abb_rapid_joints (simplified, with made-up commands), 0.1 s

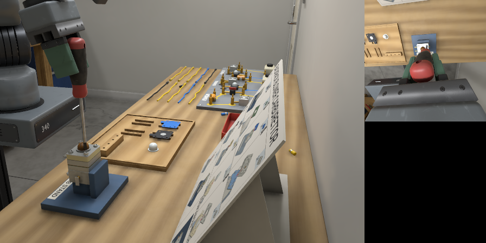R joints 45 10 103 15 56 -55, 407 -289 1092, 29 2 -96, 4 -100 0, 32. Torso joints 504. Base. Camera 707 -832 1221, -18 92 -36, 98 20 1
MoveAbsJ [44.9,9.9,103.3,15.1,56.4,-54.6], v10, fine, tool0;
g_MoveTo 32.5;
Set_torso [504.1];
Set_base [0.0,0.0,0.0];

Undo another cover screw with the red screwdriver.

MoveAbsJ [41.2,6.9,106.8,6.5,50.3,-20.1], v400, fine, tool0;
g_MoveTo 0.0;
Set_base [0.2,0.0,0.0];
